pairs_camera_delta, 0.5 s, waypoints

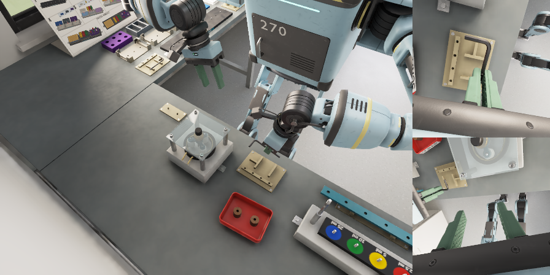R 20 -162 799, 32 73 60, -72 -23 65, 51. L 193 34 823, -13 49 86, 61 -64 46, 5. Base. Camera 781, -3 -60 -80

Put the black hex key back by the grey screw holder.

R: position x=-76 y=-65 z=+36 rotation rx=+11.8 ry=-12.3 rz=+8.8 | L: position x=+9 y=+41 z=+43 rotation rx=-7.2 ry=+7.7 rz=-5.5 grip=-5 | base forward=-1 left=+0 turn_left=+0.0
